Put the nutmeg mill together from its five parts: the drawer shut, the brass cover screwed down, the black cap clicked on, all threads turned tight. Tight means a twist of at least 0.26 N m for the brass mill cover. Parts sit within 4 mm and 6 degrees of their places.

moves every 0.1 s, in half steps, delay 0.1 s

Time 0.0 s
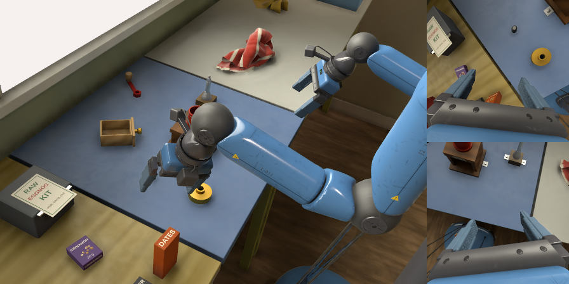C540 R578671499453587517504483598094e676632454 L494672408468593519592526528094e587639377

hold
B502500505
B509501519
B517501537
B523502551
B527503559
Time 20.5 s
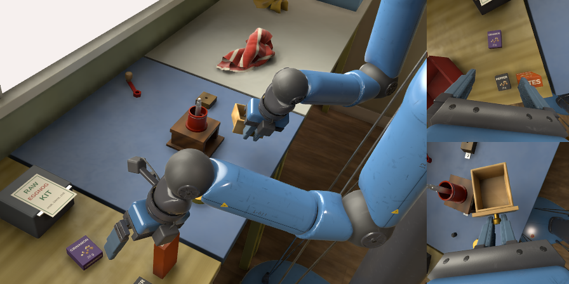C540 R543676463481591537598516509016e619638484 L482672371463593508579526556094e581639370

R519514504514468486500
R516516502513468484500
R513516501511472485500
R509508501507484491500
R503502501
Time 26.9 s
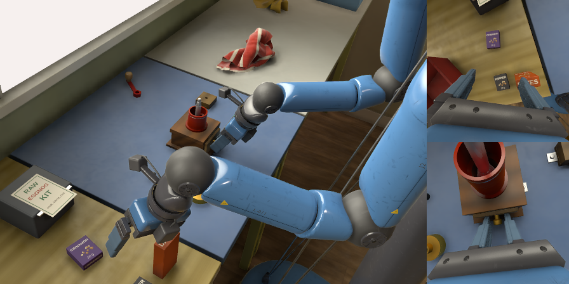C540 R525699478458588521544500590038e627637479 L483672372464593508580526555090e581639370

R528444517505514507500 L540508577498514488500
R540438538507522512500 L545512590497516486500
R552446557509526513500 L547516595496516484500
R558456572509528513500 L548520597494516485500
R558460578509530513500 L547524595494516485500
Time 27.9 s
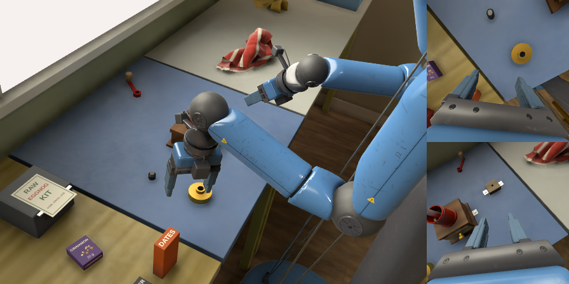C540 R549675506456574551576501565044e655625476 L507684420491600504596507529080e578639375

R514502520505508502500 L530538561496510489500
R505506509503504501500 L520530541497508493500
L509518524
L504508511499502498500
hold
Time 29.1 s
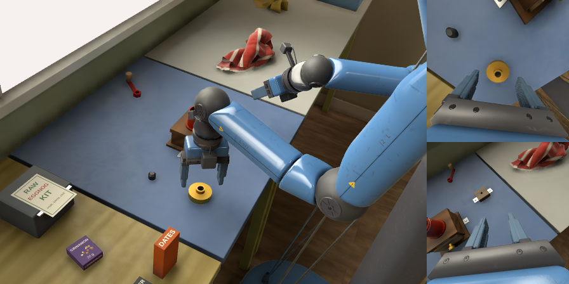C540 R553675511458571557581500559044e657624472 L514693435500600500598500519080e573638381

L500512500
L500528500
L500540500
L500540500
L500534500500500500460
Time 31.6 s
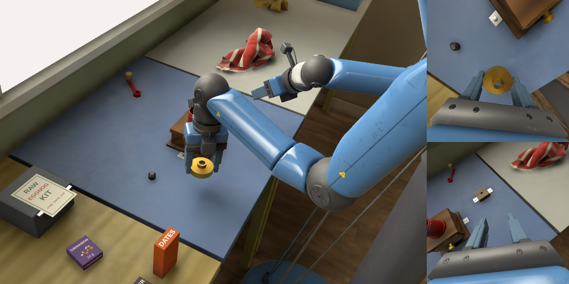C540 R553675511458571557581500559044e657624472 L513688444500600500598500519058e570636386

L493430576
L493430576503500501500
L492432578505500502500
L491438583505500502500
L492452585500500500500
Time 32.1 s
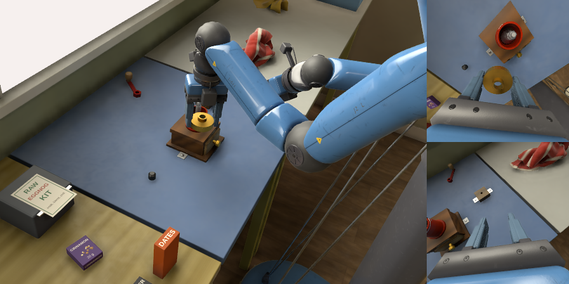C540 R553675511458571557581500559044e657624472 L511669466499600501598501519058e560629402

L494468584497500497500
L494486569
L495500549500500500500
L498504529
L498502511
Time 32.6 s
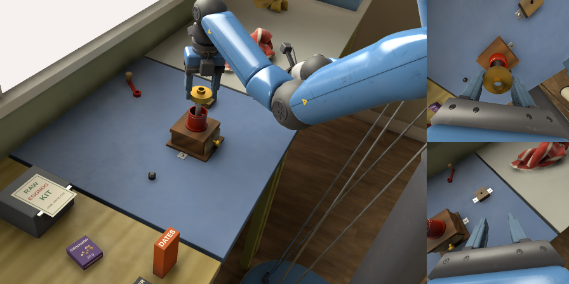C540 R553675512458571557581500559044e657624472 L509664484500600499598500519058e553618418

hold
hold
L500498500
hold
hold
hold
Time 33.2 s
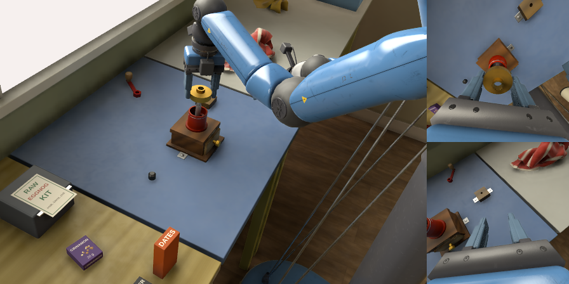C540 R553675511458571557581500559044e657624472 L509664485500600500598500519058e553617419

hold
L500506500
L500516500
L500526500
L500532500
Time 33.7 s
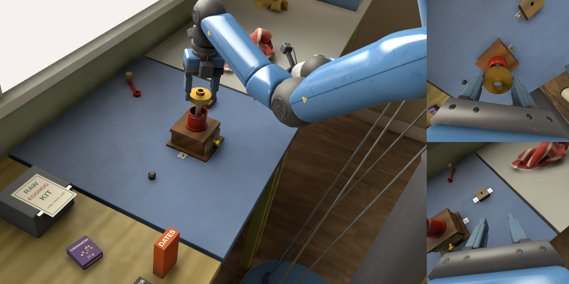C540 R553675511458571557581500559044e657624472 L509667485500600500598500519058e553617419

L500534500
L500532500
L502530499
L502528499
L500520500
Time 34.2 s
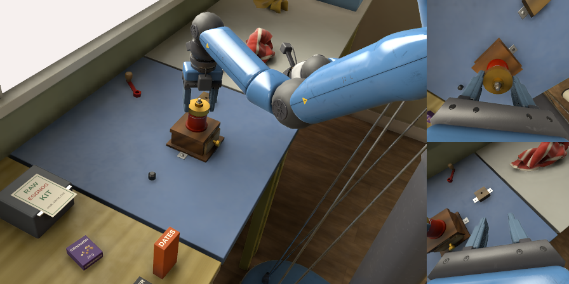C540 R553675511458571557581500559044e657624472 L509676486500600500598500519058e553618419

L500510500
hold
hold
hold
hold
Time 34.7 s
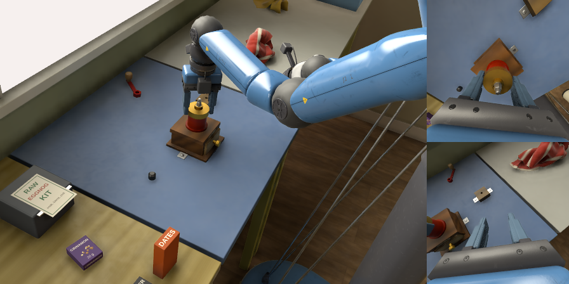C540 R553675511458571557581500559044e657624472 L509678486500600500598500519058e553617419

L502506499500506500500
L502506499500528500500
L502506499500554500500
L502506499500578500500
L502506499500596500500
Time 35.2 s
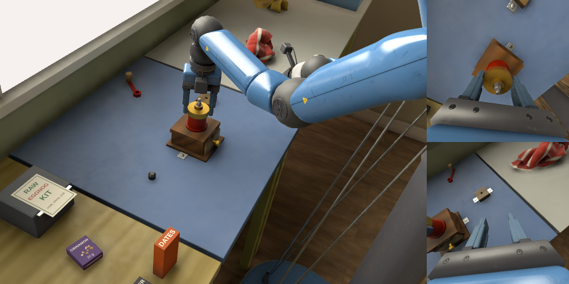C540 R553675511458571557581500559044e657624472 L509678486500600500600500491058e553617419

L502506499500604500500
L499506498500606500500
L500506500500606500500
L500506500500606500500
L500506500500606500500
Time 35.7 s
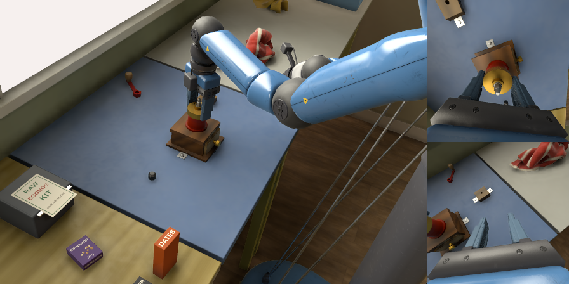C540 R554675511458571557581500559044e657624472 L509678485500600500547500412058e553617419

L500506500500606500500
L500506500500606500500
L498506501500606500500
L498506501500606500500
L498506501500606500500
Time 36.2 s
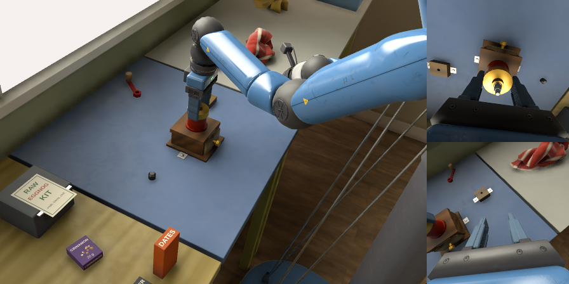C540 R554674511458571557581500559044e657624472 L509678485500600500451500413058e553618419

L499506503500606500500
L499506503500606500500
L499506503500606500500
L501506502500606500500
L501506502500606500500
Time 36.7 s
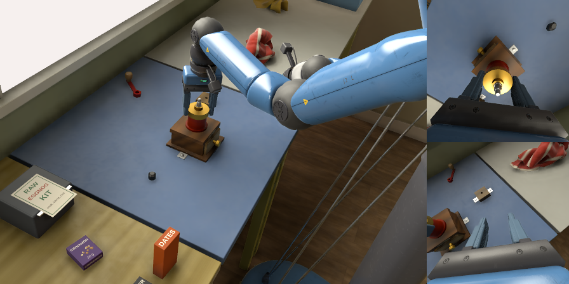C540 R553674511458571557581500559044e657624472 L509678485500600500401500484058e553618419

L501506502500606500500
L501506502500608500500
L501506502500608500500
L501506502500606500500
L503506501500606500500
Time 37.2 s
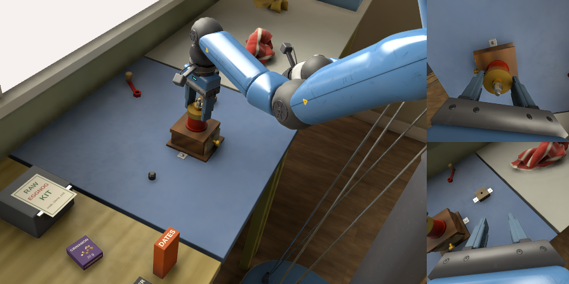C540 R553675511458571557581500559044e657624472 L509679485500600500434500575058e553618419

L503506501500606500500
L503506501500606500500
L503506501500606500500
L503506501500604500500
L503504501500588500500
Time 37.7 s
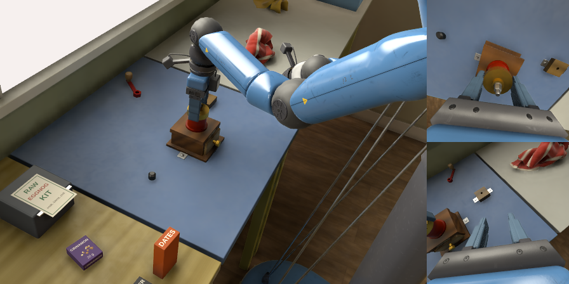C540 R553675511458571557581500559044e657624472 L509679485500600500537500593058e553618419

L503504501500568500500
L502504499500540500500
hold
L502504499
hold
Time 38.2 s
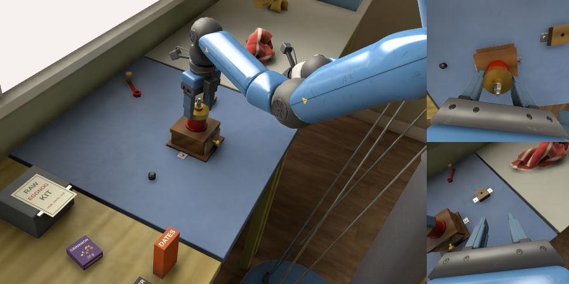C540 R553675511458571557581500559044e657624472 L509679485500600500572500570058e553617419

L502504499500500500510
L502502499500500500508
L502500499
hold
L502498499500496500500
L502498499500474500500
L500500500500448500500
L500500500500424500500
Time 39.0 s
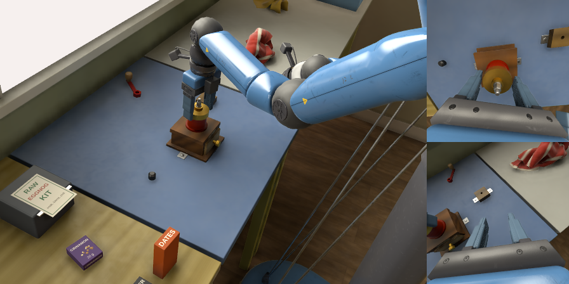C540 R553675511458571557581500559044e657624472 L509679485500600500566500576066e553618419

L500500500500408500500
L499500498500402500500
L499500498500400500500
L500500500500398500500
L500500500500398500500
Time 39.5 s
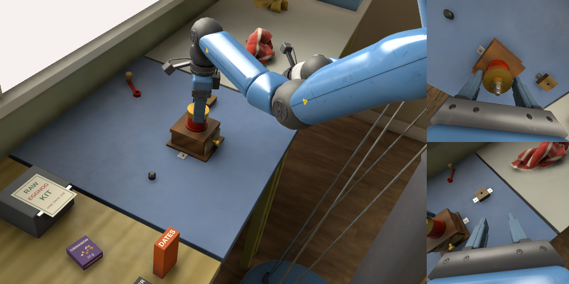C540 R553675511458571557581500559044e657624472 L509679485500600500486500599066e553618419

L500498500500400500500
L500498500500400500500
L502500499500398500500
L502500499500398500500
L500500500499400498500
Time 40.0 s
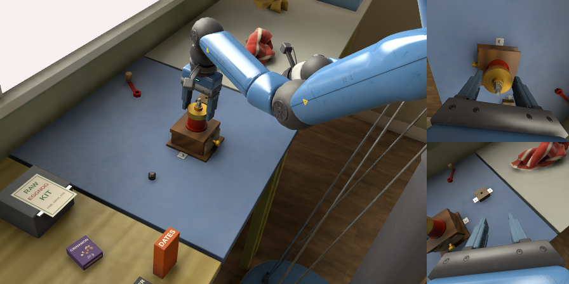C540 R553675511458571557581500559044e657624472 L509679485500600500415499553066e554618419

L500500500499400498500
L500500500500398500500
L500500500500398500500
L500498500500400500500
L500498500500400500500
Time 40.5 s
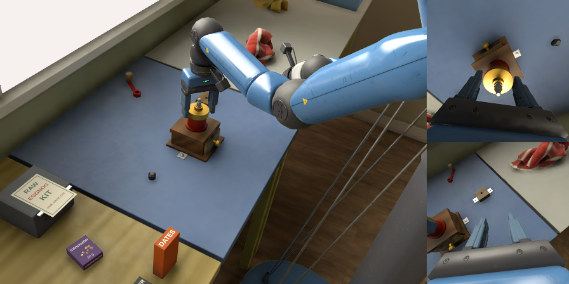C540 R553675511458571557581500559044e657624472 L509679485500600500413500451066e553618419

L500500500500398500500
L500500500500398500500
L500500500500400500500
L500500500500400500500
L502500499500398500500
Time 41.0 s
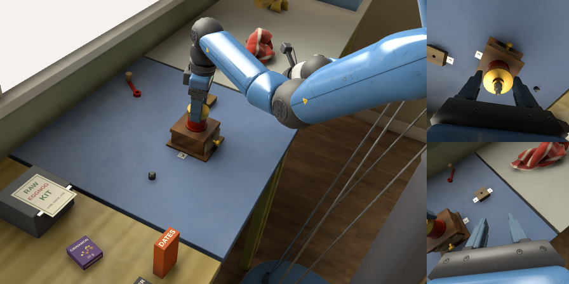C540 R553675511458571557581500559044e657624472 L509679485500600500491500400066e553618419

L502498499500398500500
L500500500500400500500
L500500500500400500500
L500500500500398500500
L500500500500398500500
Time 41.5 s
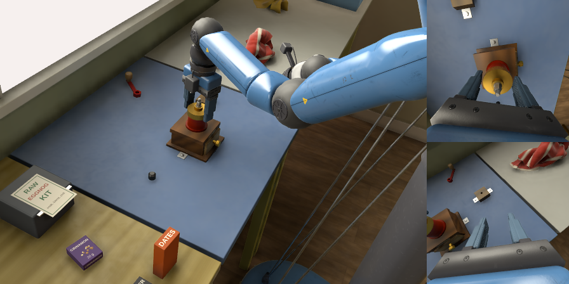C540 R553675511458571557581500559044e657624472 L509679485500600500577500437066e553618419

L500498500500400500500
L500498500501402502460
L500500500501416502460
L500500500500436500460
L500500500500464500500
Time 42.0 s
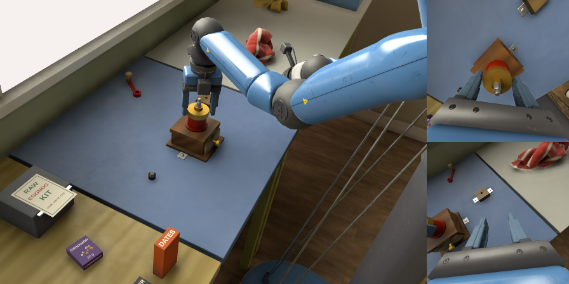C540 R553675511458571557581500559044e657624472 L509679485500600500597500523066e554618419

hold
L502500499500500500460
L502500499500504500490
L502500499499526498490
L502500499500552500490
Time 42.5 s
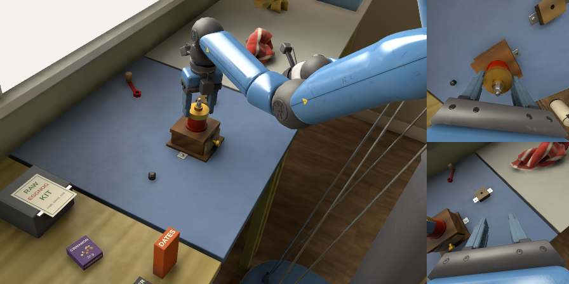C540 R553675511458571557581500559044e657624472 L509679485500600500593500537058e553618419

L502500499500576500500
L502500499500594500500
L502500499500600500500
L502500499500600500500
L500500500500600500500
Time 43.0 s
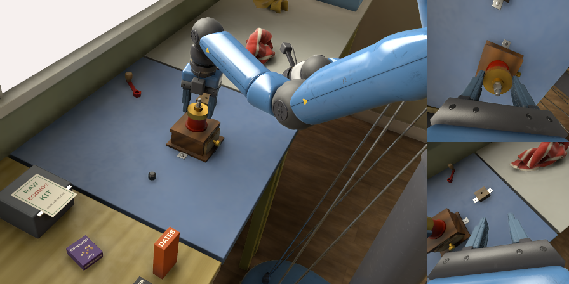C540 R553675511458571557581500559044e657624472 L509679486500600500596500474058e554618419

L500500500500602500500
L500500500500602500500
L500500500500602500500
L500500500498600501500
L500498500498600501500
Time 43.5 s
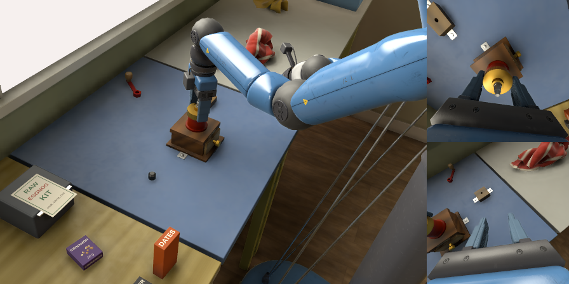C540 R553675511458571557581500559044e657624472 L509679485500600500523500403058e553618419

L500498500500602500500
L500498500500602500500
L500498500500600500500
L500498500500600500500
L501498502500602500500
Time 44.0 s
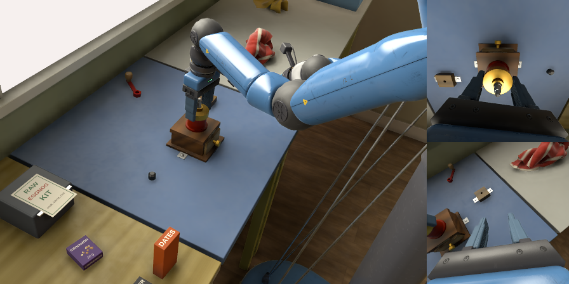C540 R553675511458571557581500559044e657624472 L509679485500600500433500425058e553618418

L501498502500602500500
L501498502501602502500
L501498502501602502500
L501498502500600500500
L501498502500600500500
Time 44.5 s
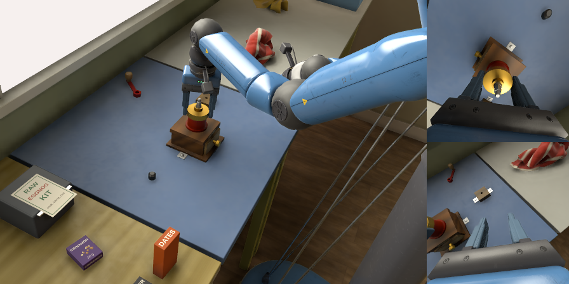C540 R553675511458571557581500559044e657624472 L509679485500600500401500513058e553618419

L501498502501602502500
L501498502500602500500
L501498502500600500500
L503496501500600500500
L503496501500602500500
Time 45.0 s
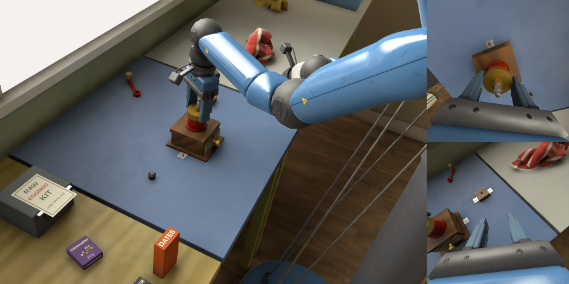C540 R553675511458571557581500559044e657624472 L509679485500600500455500589058e553618419

L503496501500602500500
L503496501500602500500
L503496501500600500500
L503496501500588500500
L502496499499572498500
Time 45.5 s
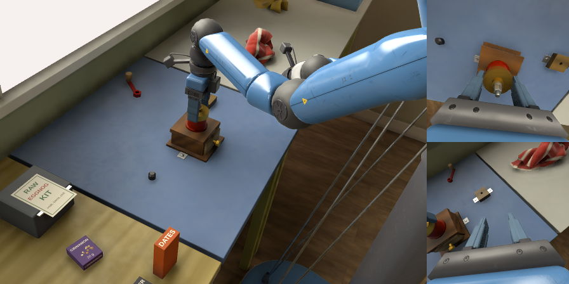C540 R553675511458571557581500559044e657624472 L509679485499600500544500590059e553618419

L502498499500544500500
hold
hold
hold
hold
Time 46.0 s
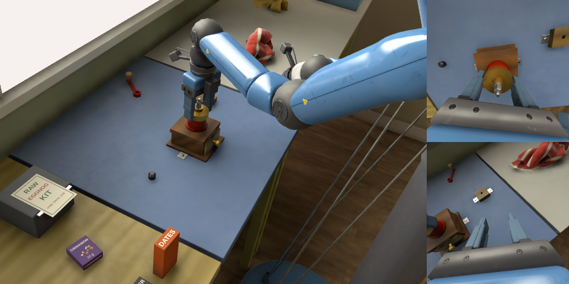C540 R553675511458571557581500559044e657624472 L509679485500600500570500572059e553618419

hold
L503496501
hold
hold
L502496499500506500512
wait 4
L500500500
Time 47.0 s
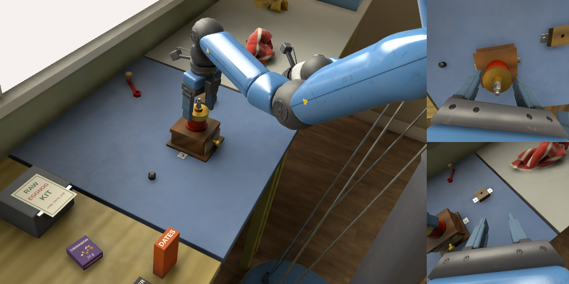C540 R553675511458571557581500559044e657624472 L509679485500600500571500571070e554618419

hold
hold
hold
hold
R492500501 L500494500
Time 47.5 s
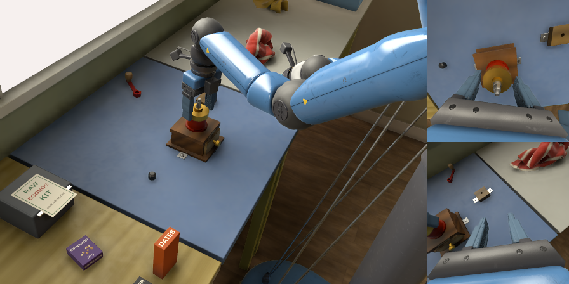C540 R553675511458571557581500559044e657624472 L509679486500600500572500570070e554618419

R482500505501498502500 L500484500
R461500511501496502500 L500466500
R438500517503494501500 L499450496500500500472
R417500524503490501500 L489440489507496506500
R403502527503488501500 L479444478514492514500
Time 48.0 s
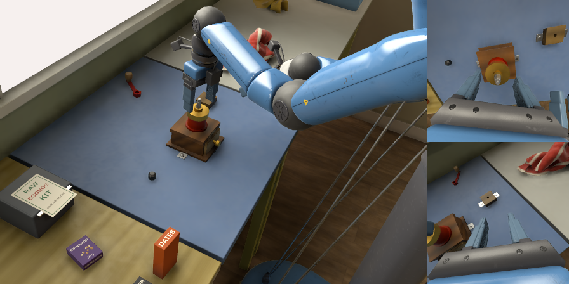C540 R545675514456570557579500561044e650628470 L509672485500600500572500570070e554618419

R397504527503488503500 L469478458518488519500
R397504527503488503500 L459514445519486523500
R397504527501488504500 L455534440520486524500
R397506527501488504500 L455540440521486526500
R398508529503490503500 L458542441519486527500
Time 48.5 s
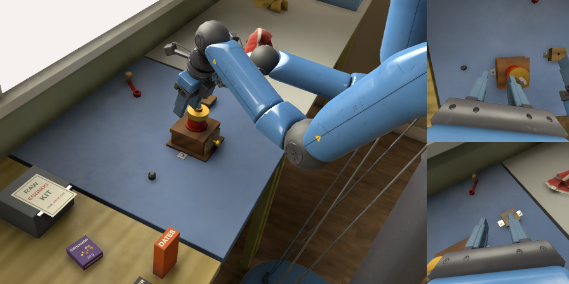C540 R517676522448567553571500570044e624637471 L500669474481597516563500577042e560629403

R399510526503490503500 L458540441519486527500
R399514526501488504500 L456540442519486527500
R399518526501488504500 L459542443517486528500
R401524526503488503500 L459542443515486528500
R402528525503488503500 L462542446515486527500
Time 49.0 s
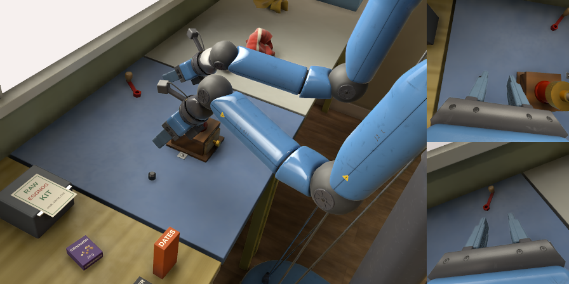C540 R485681530440564548563500578044e599639478 L487681456452583529551500586042e571637384

R407532525501488504500 L471538458512488521500
R414536522501488502500 L481532473509492518500
R434532517501492502500 L491520487504496511500
R453524512501494502500 L498510494502498506500
R474516506 L499502498
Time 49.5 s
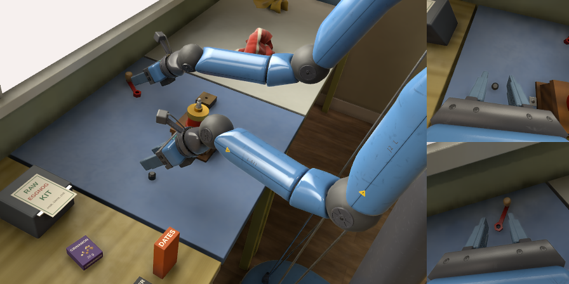C540 R462689537435562543555500583044e575633486 L481690447437571531544500590042e578639377

R489506500
R497502499
hold
hold
hold
hold
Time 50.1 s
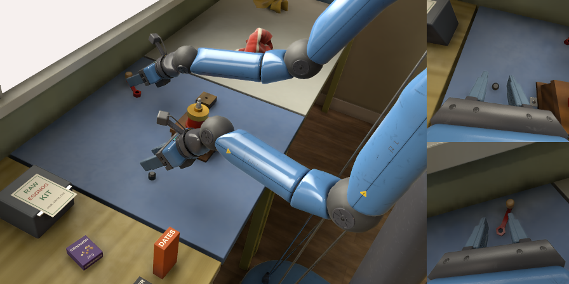C540 R459691537434562543554500584044e571631488 L481690447436571531544500590042e578639377

hold
hold
R502504499
R502512499501498502500 L500500500
R499528498
R499540498
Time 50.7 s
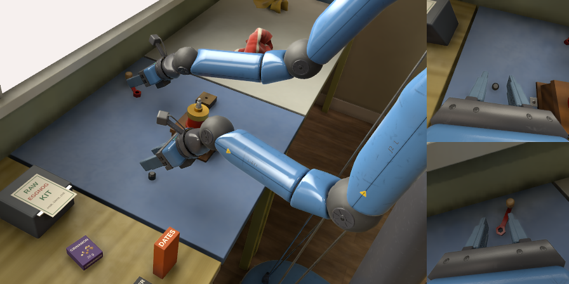C540 R460692537433561542554500584044e571631488 L481690447436571531544500590042e578639377

R500540500
R502536499500500500460
R500522500500500500460
R500510500500500500460
hold
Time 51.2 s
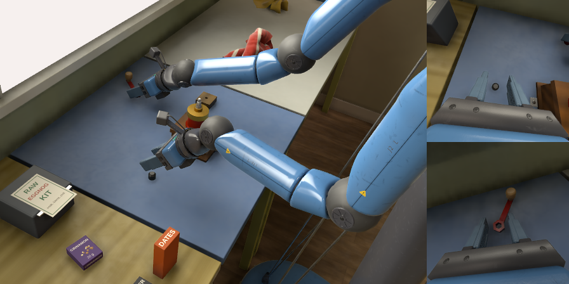C540 R459701537433561542553500585044e566629489 L481690447436571531544500590042e578639377

hold
R500498500500500500471
hold
hold
hold
hold
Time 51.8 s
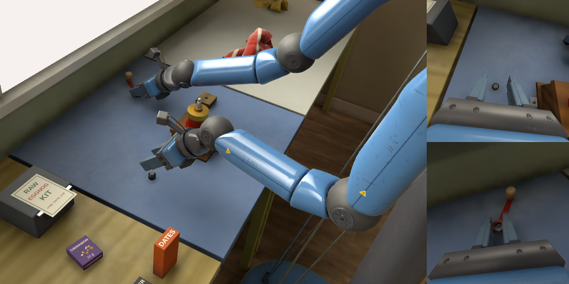C540 R459702537433561542553500584023e566629490 L481690447436571531544500590042e578639377

hold
R502492499
R501482497
R506462493500498500500
R515444483
R534436466500496500500
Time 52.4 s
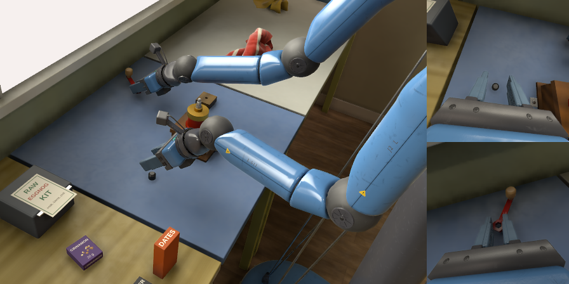C540 R460696536433561542553500585023e569630488 L481690447436571531544500590042e578639377

R552436446
R561438436501496502500
R561440436501496502500
R559442436
R559442436500496500500
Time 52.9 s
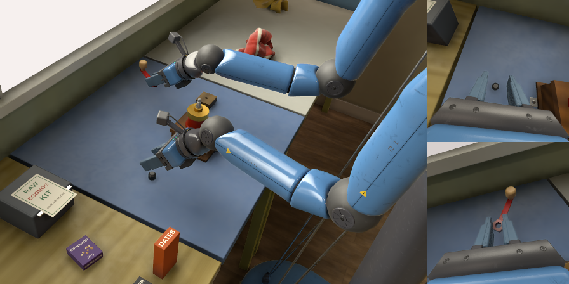C540 R474681522432561539550501587023e591638480 L481690447436571531544500590042e578639377

R559444436
R561444436501496502500
R564448432503496501500
R566458432502496499500
R565472430500496500500
